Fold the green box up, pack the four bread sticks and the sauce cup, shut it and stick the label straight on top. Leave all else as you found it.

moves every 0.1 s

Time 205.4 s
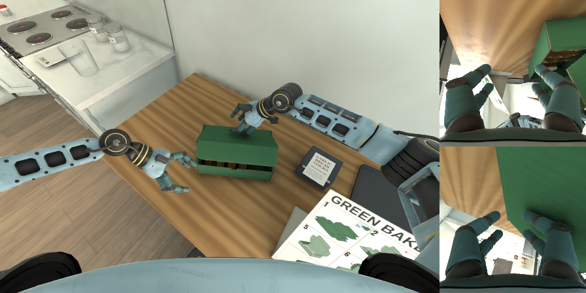C556 R518625359446580528489526404035t518473631i519524630m481527631r481474631e600575288 L478628305569572489518497598069t519543631i519458631m481458631r481543631e383566263 E500556

Ri500511502 L576492465496497513500
Ri500512502 L581491473499498515500
L579490480498498521500
Ri500511502 L573491486496498527500
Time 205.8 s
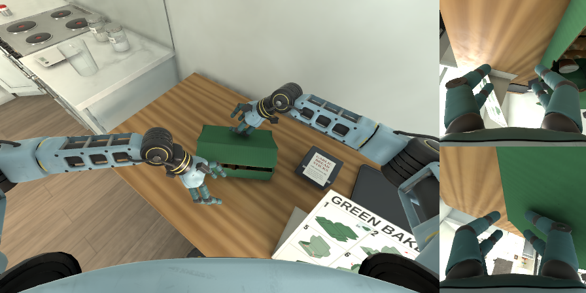C556 R518625359446580528489526404037t518473631i519527631m481527631r481474631e600575287 L502626296554583487517504599069t519543631i519458631m481458631r481543631e396569281 E500556

L562492493495498529500
L549494496495498527500
L532495497496499519500
Ri500508501
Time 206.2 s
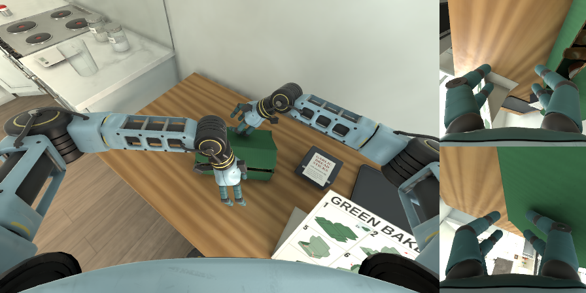C556 R517625359446579528489526404039t518473631i519528632m481527631r481474631e599575287 L516625295530594483513514598069t519543631i519458631m481458631r481543631e421567298 E500556

hold
hold
Ri500507501
hold
L500500500
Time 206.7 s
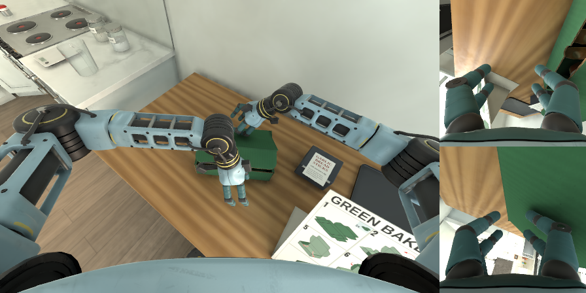C556 R518625359446579528489526404039t518473631i519528632m481527631r481474631e599575287 L517624295529594482512515598069t519543631i519458631m481458631r481543631e425566300 E500556

R498502494i500506500 L500500505501499500500
R497502490500499500500 L501501511501498499500
R497502490 L501505513504498499500
R498502492i500507501 L501511514506499499500
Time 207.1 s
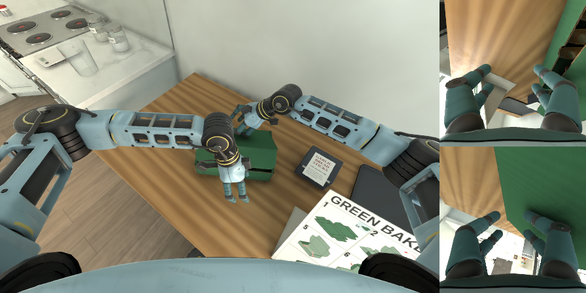C556 R517625357446579528489527404034t518473631i519524630m481527631r481474631e600576287 L517625298529594485511513599067t519541632i519458631m481458631r481543631e425566300 E500556

R499503494 L501515515509500499500
R499504495i500511502 L501516516512500498500t500503499
Ri500513502 L501515518515500498500t500504499
R499505495499500501500i500514502 L501515518517500498500t500505499
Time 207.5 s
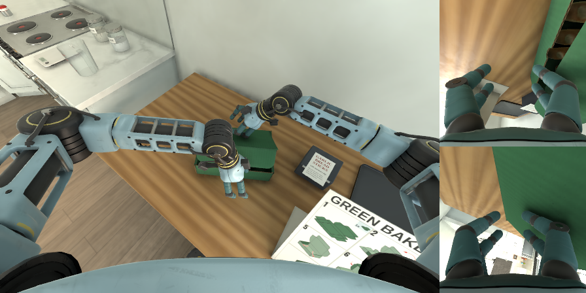C556 R517625357446579528490527404032t518473631i519522630m481527631r481474631e600576287 L518630304531595497511500599066t519540631i519458631m481458631r481543631e425567300 E500556

R499506495i500515502 L501513518519500498500e499499500
R499508494i500517502 L501512516521500497500t500506500e500499500
R499508494i500518502 L501511513522500497500t500507500
R499510493i500519502 L501510510521501497500
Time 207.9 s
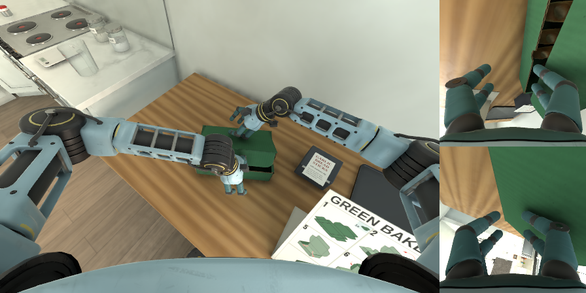C556 R517626356446579528490526404032t518473631i519521630m481527631r481474631e600576286 L518635309533593517510479597067t519540631i519458631m481458631r481543631e425568300 E500556

R499511493i500520502 L500510507518501498500t500508500
R499512493i500522503 L500510503516501498500
R499515493i500524503 L500510500513500498500t500509499
R499514493i500523503 L500510496510500499500
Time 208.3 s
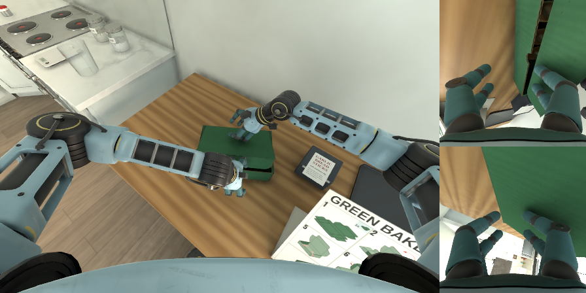C556 R517628355446579528490527404034t518473631i519523630m481527631r481474631e600577286 L519638310535588532510463592068t519542631i519458631m481458631r481543631e426570299 E500556

R499516493i500523502 L499506490
R499516493i500524502 L498501487503501499500t500497500i500505500m500505500r500495500
R499516494i500525502 L498496487499503496500t500489501i500511500m500511500r500488500
R499515495 L499493488495506492500t500488501i500511500m500511500
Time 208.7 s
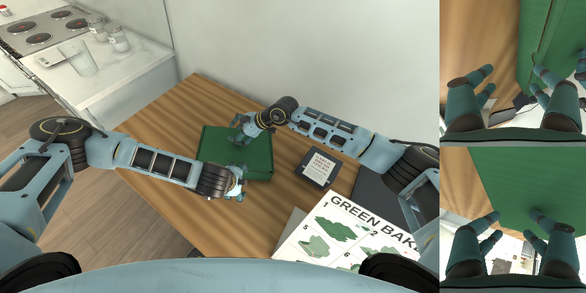C556 R517633354446579527490526404047t518473631i519537632m481527631r481474631e600579285 L518639306537587533511461591057t519537631i519463631m481463631r481536631e425572298 E500556

R499512496 L499491491493507489500t500488500i500512500m500512500r500488500e477493495
R499510496i500507500 L500490493491509487500t500487500i500512500m500512500r500488500
R500508496i500503500 L501490495491509486500t500487500i500513500m500512500r500488500
R500506497500500500500t500505500i500505499m500496500r500505500 L501489498490509486500t500496499i500503499m500503499r500497499
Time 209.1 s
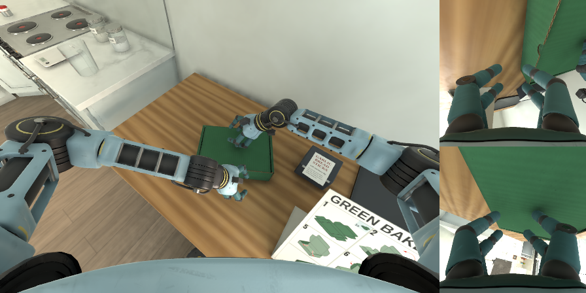C556 R517634354446579527489526404048t518473631i519538632m481527631r481474631e600579285 L519636304551583521514467593028t519521632i519477632m481477631r481523631e418570297 E500556

R500499498499500497500i500498499 L502489500490509486500t500491497i500514496m500514496r500486496
R501490499497501494500t500505500i500496499m500496500 L503489502490509486500t500496500i500505500m500506500r500495500
R504478498495501491500t500505500i500495500m500496500r500504500 L504488503490509486500t500490497i500514496m500514496r500486496
R508467497494502488500t500505500i500495500m500496500r500504500 L505487503490509486500t500483493i500525489m500524489r500476489
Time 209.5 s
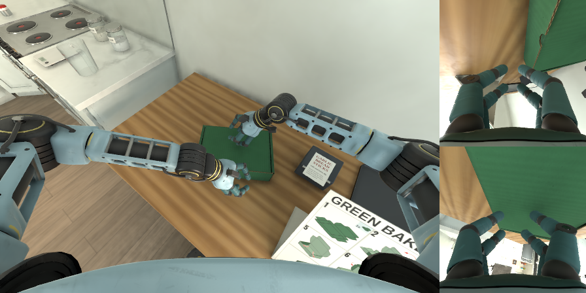C556 R517631353451584524490523403038t518480631i519534631m481522631r481479631e599578286 L520632304564577506520476595010t519514629i519487629m481487629r481513629e413567294 E500556

R515459495492502485500t500505500i500495500m500496500r500504500 L505487503491509486500t500496499i500506498m500506498r500494498
R522454493491502484500t500505500i500495500m500496500r500504500 L505488504491509486500t500507504i500491504m500492504r500509504
R529451492490502483500t500505500i500495500m500496500r500504500 L505489506491509487500t500509504m500489505
R534451492489502482500t500505500i500495500m500496500r500504500 L506489506491509486500t500506502
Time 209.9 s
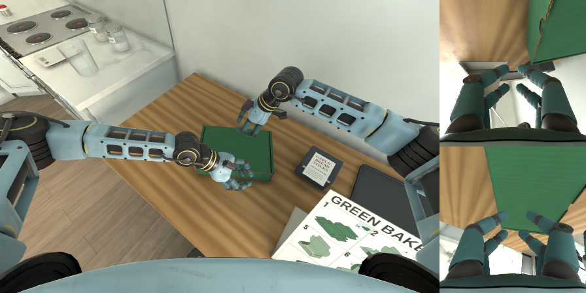C556 R525617351467593518491515402027t518486631i519529631m481517631r481484631e600569290 L522628306574567492526482595014t519516631i519485631m481485630r481515630e411565294 E500556

R536452491489502482500t500505500i500495500m500496500r500504500 L506489505490509486500i500496501r500504501
R536454490489502482500t500505500i500495500m500496500r500504500 L505489503491508486500t500501500
R534458491489502483500t500505500i500495500m500496500r500504500 L503491502493506490500
R530463492490502485500t500505500i500495500m500496500r500499500 L502494500
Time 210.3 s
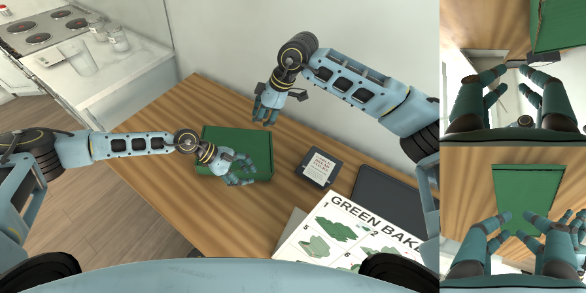C556 R536603349486599508490506401015t518492631i519523631m481513631r481488631e600560292 L524625307581555480532487594018t519517631i519483631m481483631r481517631e410573291 E500556

R525469493492502487500t500505500i500495500m500496500
R519476494494501490500i500495500m500496500
R513484495i500495500m500499500
R507491497497500496500i500495500m500502500
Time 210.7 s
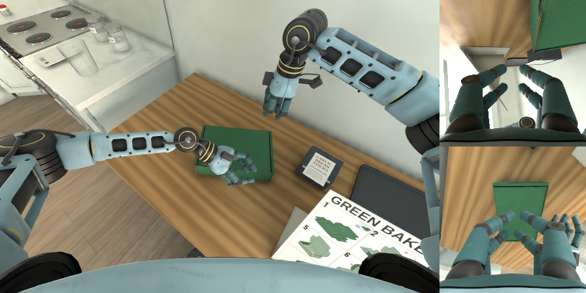C556 R542596347496600502489501401005t518496631i519518631m481510631r481486631e599555293 L524625307581554479532488594018t519517631i519483631m481483631r481517631e411575291 E500556

Ri500495500
R501499499499500499500i500495500
Ri500495500
Ri500495500
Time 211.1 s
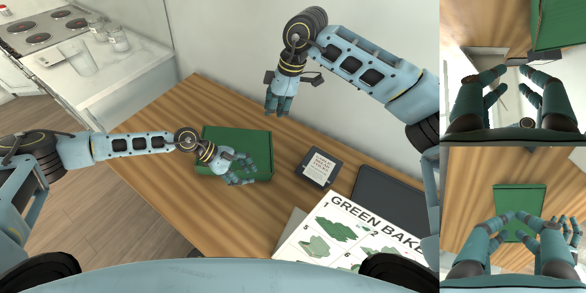C556 R543596347497600500489500401000t518496631i519512631m481512631r481486631e598555294 L524625307581554479532488594018t519517631i519483631m481483631r481517631e411575291 E500556

R499499498i500495500
Ri500495500 L503499499502500498500e503501501
Ri500495500 L512498498505501494500e507504502
Ri500498499 L526497498510502488500e514509503
R500500499t500504498i500495497m500495498r500505498 L541496498517501482500e521515504
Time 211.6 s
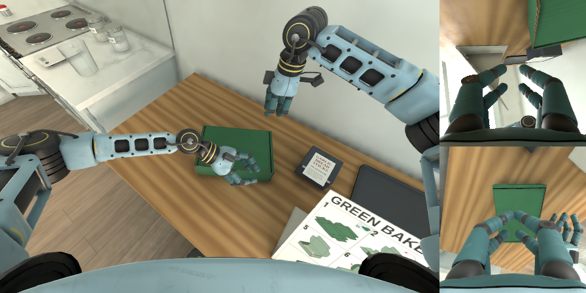C556 R543596347497600500489500401000t518495631i519509632m481512631r481486631e598555294 L527624307584551480533482593018t519517631i519483631m481483631r481517631e412576291 E500556

Ri500495497 L553495498524499477500e529522503
Rm500496499 L561496499530495476500e535526502
Rr500502500 L564498501536490478500e542530499
L563502503540485483500e547532496
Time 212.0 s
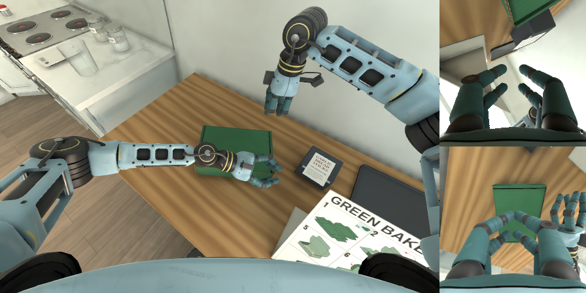C556 R543596347497600500489500401000t518496631i519509631m481508629r481490629e598555294 L546623307595532495522449583018t519517631i519483631m481483631r481517631e423583292 E500556

L558508503542481491500e550532492
L550514502542478500500e551531488
Rt500503499 L541520499540478509500e550528485
L531524495536479517500e547524484
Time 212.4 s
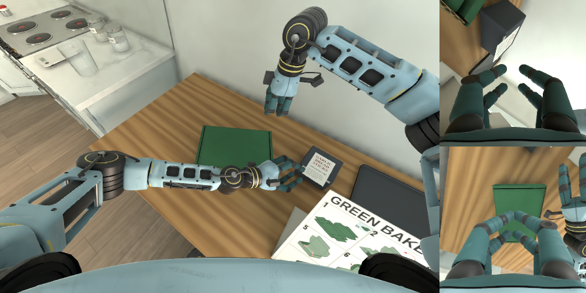C556 R543596347497600500489500401000t518496631i519509631m481507629r481491630e598555294 L563626309594522526504417555018t519517631i519483631m481483631r481517631e438592289 E500556

Rt500502499i500496498 L522525491531483521500e542519484
L515522489525486522500e536514485
L509517489518490519500e527510488
L504512492511494514500e518506491
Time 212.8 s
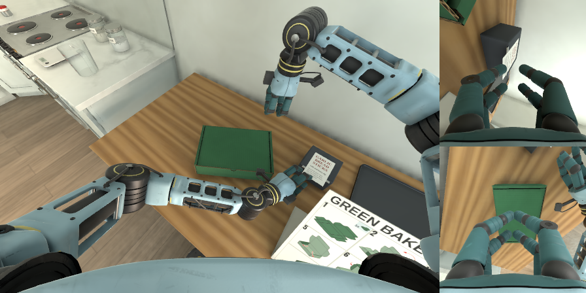C556 R543596347497600500489500401000t518496631i519509631m481507629r481491630e598555294 L569633307583530548516406530018t519517631i519483631m481483631r481517631e449598285 E500556

L501506495
hold
hold
hold
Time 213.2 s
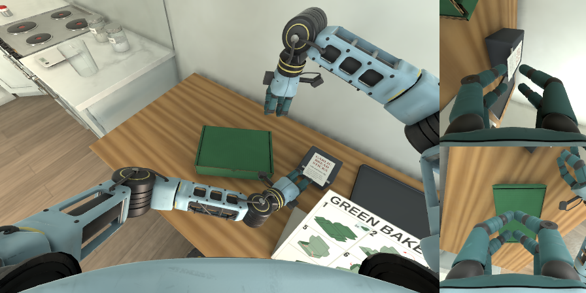C556 R543596347497600500489500401000t518496631i519509631m481507629r481491630e598555294 L569635307579533552522406526018t519517631i519483631m481483631r481517631e452599284 E500556

hold
L503505501
L507511504501500501500
L512516508
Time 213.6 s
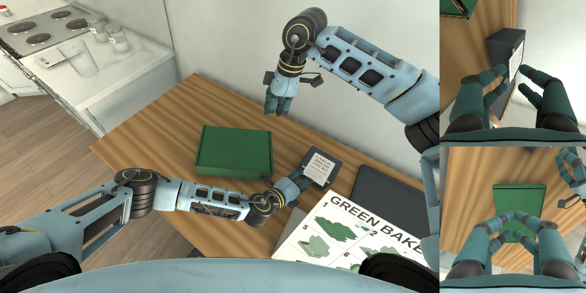C556 R543596347497600500489500401000t518496631i519509631m481507629r481491630e598555294 L571637308579533552523406526018t519517631i519483631m481483631r481517631e453599283 E500556

L515517510
Rt500502499 L518513511500500500500
L518509512
L517504511
